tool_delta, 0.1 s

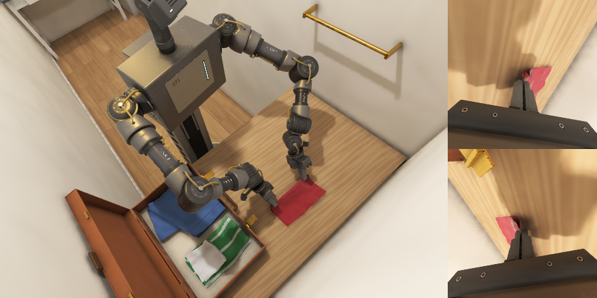R 76 1113 319, 48 80 -36, -44 58 69, 2. L 228 1113 442, 28 80 -53, 55 -58 -60, 2. Base. Camera 1927, -12 87 48, 99 14 0

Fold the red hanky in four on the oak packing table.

R501503501500500500499 L500496501500500500501 B500500500
